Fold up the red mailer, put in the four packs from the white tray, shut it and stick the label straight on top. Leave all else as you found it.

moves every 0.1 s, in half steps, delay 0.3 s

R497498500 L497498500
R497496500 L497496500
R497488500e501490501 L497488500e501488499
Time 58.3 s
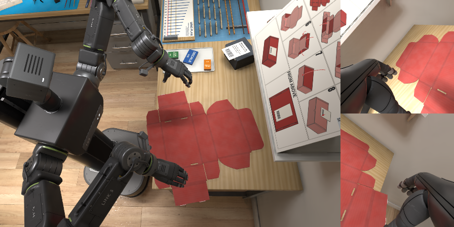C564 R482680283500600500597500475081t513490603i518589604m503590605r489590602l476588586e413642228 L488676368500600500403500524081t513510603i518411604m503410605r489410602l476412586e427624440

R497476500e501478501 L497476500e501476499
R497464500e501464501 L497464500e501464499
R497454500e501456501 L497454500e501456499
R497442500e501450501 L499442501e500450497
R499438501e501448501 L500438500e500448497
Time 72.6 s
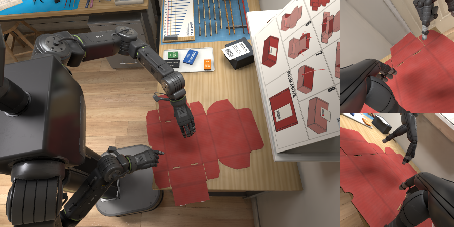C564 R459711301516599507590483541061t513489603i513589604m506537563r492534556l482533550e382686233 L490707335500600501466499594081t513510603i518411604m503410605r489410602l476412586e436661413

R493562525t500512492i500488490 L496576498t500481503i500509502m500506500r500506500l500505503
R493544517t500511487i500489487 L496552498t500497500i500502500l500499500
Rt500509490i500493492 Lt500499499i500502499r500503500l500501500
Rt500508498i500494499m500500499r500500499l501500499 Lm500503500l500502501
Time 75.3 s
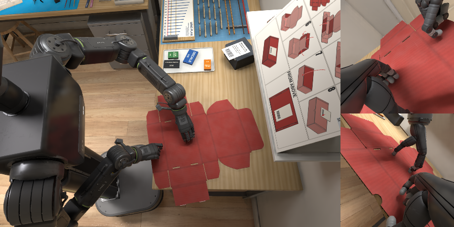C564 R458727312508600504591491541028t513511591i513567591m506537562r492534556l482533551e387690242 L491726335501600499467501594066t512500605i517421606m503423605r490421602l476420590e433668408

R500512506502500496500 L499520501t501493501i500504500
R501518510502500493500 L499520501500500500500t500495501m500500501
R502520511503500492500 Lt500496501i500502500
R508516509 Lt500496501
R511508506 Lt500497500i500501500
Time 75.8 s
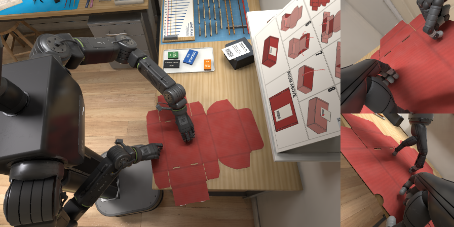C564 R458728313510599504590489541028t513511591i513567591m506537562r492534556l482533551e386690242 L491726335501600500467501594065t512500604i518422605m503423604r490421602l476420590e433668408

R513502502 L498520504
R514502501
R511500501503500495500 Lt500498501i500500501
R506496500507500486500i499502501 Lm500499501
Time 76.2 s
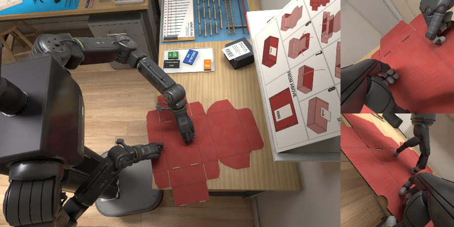C564 R459731314513599506590486541028t513511591i513567591m506537562r492534556l482533551e386690243 L491726335501600500466501594065t512501604i518422605m503423604r490421602l476420590e433668408

R503492500510500478500
R503490500512500474500i500501500
R503488500513500472500t498502499i500499500 Lt500496500i500501499
R501484499515500471500t498503499 Lt500493501i500503500m500500501
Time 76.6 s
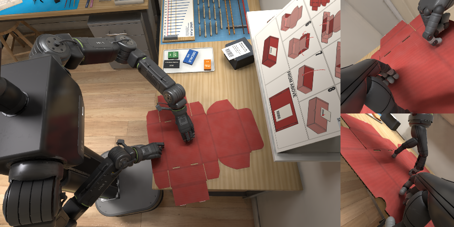C564 R460730315518598508589480541030t514509591i513568592m506537562r492534556l482533551e386690243 L491726335501600500466501594065t512500605i517422606m503423605r490421602l476420590e433668408

R503480497515500471500e465482496 Lt501492500i500504500
R504478499513500472500e475486493 Lt501494501i500503501m500500501
R506478500510500475500t497503499e485490492 Lt501495500i500502500
R508476501508500479500e491492492 Lt500497500i500501500
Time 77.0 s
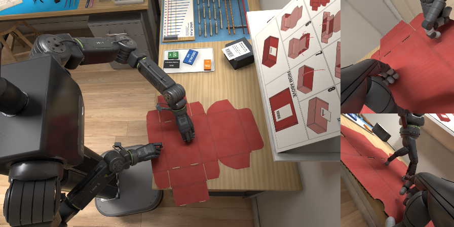C564 R460727315534593516584462538030t514510591i513567592m506537562r492534556l482533551e379687241 L491726335501600500466500594065t512500605i517422605m503423605r490421602l476420590e433668408

R511472501t497504498
R515468502 Lt500498500m500499500
R515472502
R513482502501498499500t498504498
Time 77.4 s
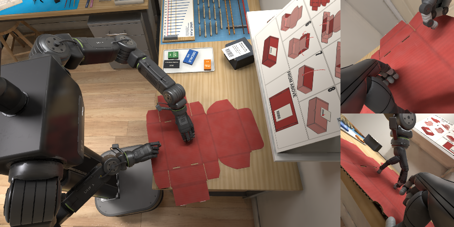C564 R460723315547586521578449536030t513510591i513567592m506537562r492534556l482533551e375684240 L491726335501600500466501594065t512500604i517422605m503423605r490421602l476420590e433668408

Lm501499501
Lt501499501i501500500
Rt499503498
hold
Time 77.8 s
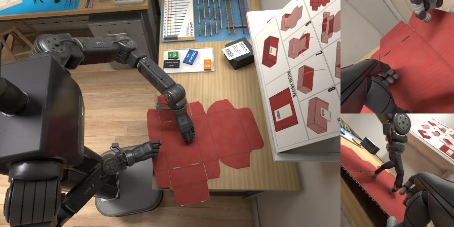C564 R462719315548585522577447535028t512511591i513567592m506537562r492534556l482533551e377685239 L491726335501600500466501594065t512500604i517422605m503422604r490421602l476420590e433668408

R515492502497502503500 Lm500499501
R531480505495502510500t499501499 Lt500499500
R543472507495500512500
R552472507
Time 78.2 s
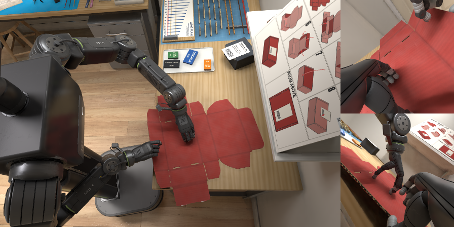C564 R462719315548585522577447535027t512512590i513567592m506537562r492534556l482533551e377685238 L491726335501600500466500594065t512500605i518422605m503423604r490421602l476420590e433668408

R558482505
R561490500t499501499
R562496498
R560502498t499500500
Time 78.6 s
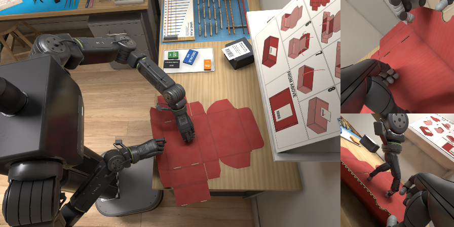C564 R468714316543588520580453536027t513512590i513567592m506537562r492534556l482533551e385688238 L491726335501600500466501594065t512500604i518422605m502423604r490421602l476420590e433668408

R558508499
R557516498t498499500
R552520502
R549524504t497500500
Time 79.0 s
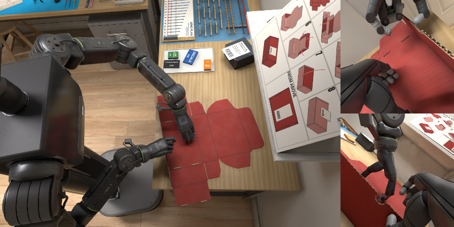C564 R478714316543588520580453536027t514512590i513567592m506537562r492534556l482533551e394691239 L491726335501600500466501594065t512500604i518422605m503422604r490421602l476420590e433668408

R541520504
R525512502
R507496499e513500494
R495476497e507498486
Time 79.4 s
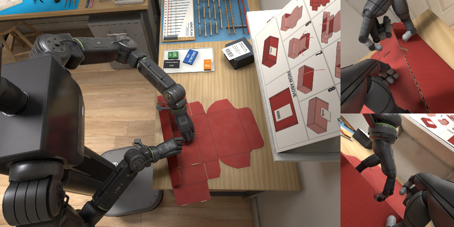C564 R486717316543588520580453536028t513511590i513567592m506537562r492534556l482533551e401693240 L491726335501600500466501594065t512500604i518422605m503423604r490421602l476420590e433668408

R494458487497494505500e522494467
R497446473492484515500
R522456462486474518500 L497508503
R558478463485466516500 L497486503
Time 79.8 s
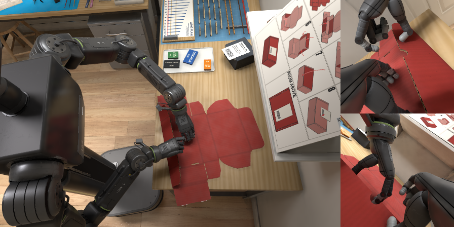C564 R486715316543588520580453537029t512511590i513567592m506537562r492534556l482533551e404693240 L491726335501600500466501594065t512500604i518422605m503423604r490421602l476420590e433668408

R591496465484462512500t501500500 L520474504499496501500
R608506466484460509500t502500500 L563474505500490500500t500501500
R616508465485460508500 L597484507500484500500
R600506468488466505500 L594492507500484500500
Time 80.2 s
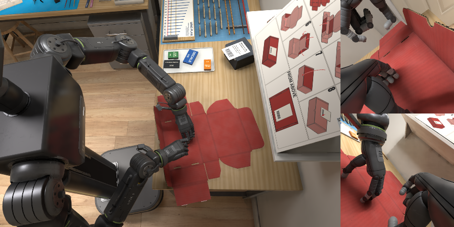C564 R492709310531593518577464552028t511512590i513567592m506537562r492534556l482533551e417690229 L491726335500600500466500594065t512499604i518422605m503421605r490421602l476420590e433668408

R562502477494480502500 L559494504500488500500
L523496501
hold
hold
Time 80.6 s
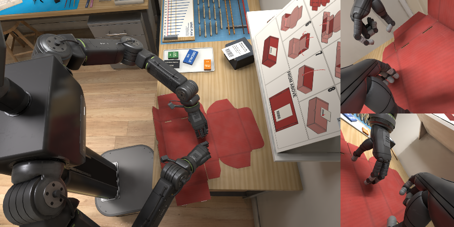C564 R511711305523596516564472571028t513511590i513567592m506537562r492534556l482533551e441679220 L506723336499600500458500591066t512500604i518422605m503421605r490421602l476420590e439667403

R499498501
hold
R504500499500498500500 L506500500
R522504494496492501500 L523500501500496500500
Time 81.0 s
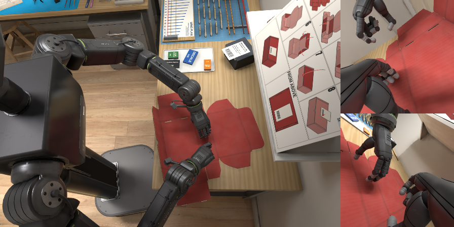C564 R512711304523596516563473573028t513511590i513567592m506537562r492534556l482533551e444677219 L507722337500600500457500590066t512500604i518422605m503421605r490421602l476420590e441666402

R546506489494484502500 L548500506500492500500
R578512482490474504500 L580498506500486500500
R601516475488468505500 L606498508501482499500
R611522471487470506500 L618496510503480500500
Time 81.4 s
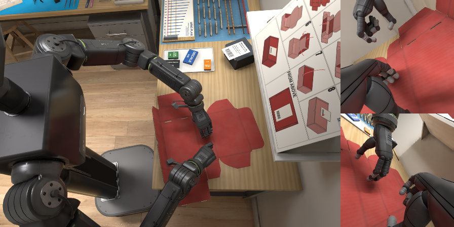C564 R514711304522596516561474575028t513511590i513567592m506537562r492534556l482533551e446676219 L510723337500600500456500590066t512500604i518422605m503421605r490421602l476420590e442666401

R605526474487476506500 L607500510501482499500
R589536483487484506500 L569510506501486499500
R576544489487492503500 L527522503
R567550494487496503500 L504530502
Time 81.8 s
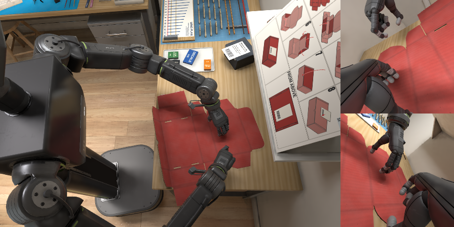C564 R532715299516598512547482586028t513511590i513567592m506537562r492534556l482533551e460667222 L529723338499600500447499585066t512500604i518422605m503421605r490421602l476420590e451664390

R557548495487500503500 L497530503
R536532498491500502500 L496520501
Lm500499501
Lt501500500
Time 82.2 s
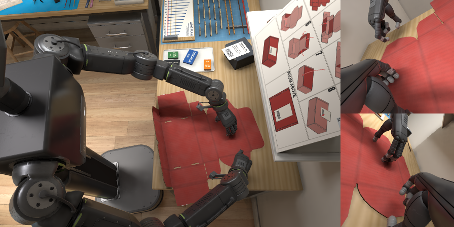C564 R546723297512599505542490590028t513511590i513567592m506537562r492534556l482533551e470664235 L535726339499600500443500582065t512500604i518422605m503422605r490421602l476420590e456662381

Li499499500m500498501
hold
R500500503 L496518504m500497502
hold
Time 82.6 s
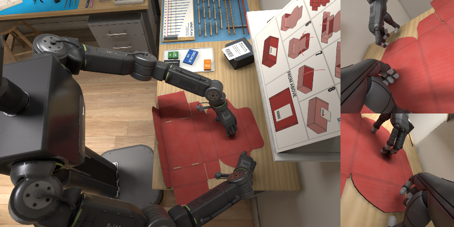C564 R549726296511599503543493590028t513511590i513567592m506537562r492534556l482533551e473663243 L535726338500600500443500582065t512500604i518422605m503423604r490421602l476420590e456662380

R505506503 L496520504
R510514505 L496522504t501499501
R514520509500498500500 Lm500496502
R516522510
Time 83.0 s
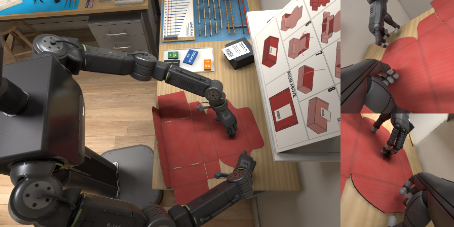C564 R549726297511599503543493590028t513511590i513567592m506537562r492534556l482533551e473664243 L536726338501600500443501582066t512500604i517421605m503423604r490421602l476420590e456662380

R512518511500498500500 Lm500495502
R505512512 Li501500500m500494502
R499508511i500501500 Lt501498500
R499508511 Lm500494502
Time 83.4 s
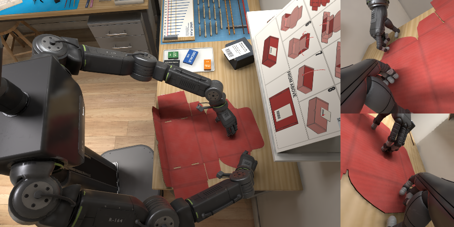C564 R552730298511599503542493591028t513511590i513567592m506537562r492534556l482533551e474663249 L536726338501600500443500582066t513501605i517421605m504423604r490421602l476420590e457662379

R499506508507500496500t501499500
R498502504519500491500i499502501 Lm499493502
R499498501531500486500i500501500
R497496500535500485500t502500500
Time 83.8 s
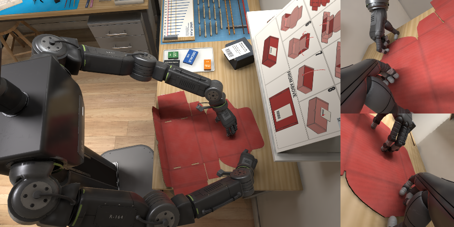C564 R552730299511599503541492591028t512511590i513567591m506537562r492534556l482533551e475663252 L536726339501600500443500582066t513500605i518421605m504423605r490421602l476420590e457662379

R497494500535500485500
R497490500535500485500t503501500 Lm499492503
R499486501531500486500
R499484501528500486500t504501500
